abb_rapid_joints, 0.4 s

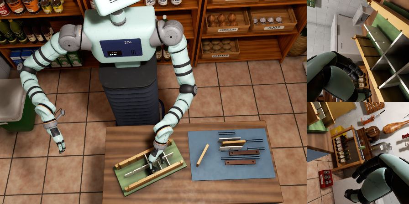R joints 11 62 -15 118 57 -57 17, 475 -321 202, 39 -16 -91, 79 56 24, 24, tips 13 21 105, 18 57 105, 3 57 105. L joints 32 20 -23 91 43 -77 -5, 562 144 131, 37 30 -88, -63 78 0, 27, tips 12 -19 104, 18 -59 105, 4 -59 105. Torso joints 400. Base. Camera 910 164 1487, -45 -2 -89, 4 100 -4
T_ROB_R: MoveAbsJ [11.3,61.6,-15.2,117.6,56.8,-56.8,17.1], vmax, fine, tool0;
T_ROB_R: g_MoveTo 23.8;
T_ROB_R: Set_thumb [12.5,20.9,104.6];
T_ROB_R: Set_index [17.8,57.4,105.0];
T_ROB_R: Set_middle [3.5,57.3,105.4];
T_ROB_L: MoveAbsJ [31.8,20.1,-23.3,90.7,42.6,-77.1,-5.1], vmax, fine, tool0;
T_ROB_L: g_MoveTo 27.5;
T_ROB_L: Set_thumb [12.3,-19.3,104.1];
T_ROB_L: Set_index [17.5,-59.3,105.3];
T_ROB_L: Set_middle [3.5,-59.4,105.3];
Set_torso [399.7];
Set_base [0.0,0.0,0.0];

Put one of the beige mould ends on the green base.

T_ROB_R: g_MoveTo 23.9;
T_ROB_R: Set_thumb [12.5,20.4,104.5];
T_ROB_R: Set_index [17.8,57.3,105.0];
T_ROB_L: MoveAbsJ [28.8,17.3,-19.7,93.3,30.3,-84.3,10.2], vmax, fine, tool0;
T_ROB_L: g_MoveTo 27.6;
T_ROB_L: Set_thumb [12.3,-19.1,104.1];
T_ROB_L: Set_index [17.5,-58.9,105.4];
Set_base [0.0,0.1,0.0];
